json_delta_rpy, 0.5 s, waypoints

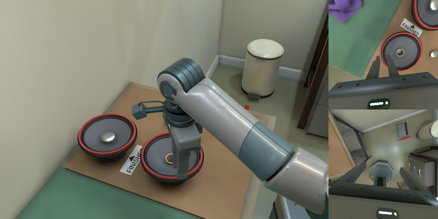R 521 31 351, 0 0 -100, 0 -100 0, 128. L 305 724 116, 0 0 -100, 89 -46 0, 24. Base. Camera -43 1068 729, 57 -49 -65, -67 -74 -2

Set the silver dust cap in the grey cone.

{"right": {"position": {"x": 0.1, "y": -0.3, "z": 0.0}}, "left": {"position": {"x": 88.2, "y": -70.4, "z": 17.3}, "rotation": {"roll": 0.0, "pitch": 0.1, "yaw": 0.0}, "grip": 0.48}, "base": {"forward": -0.1, "left": 0.1, "turn_left": 0.0}}
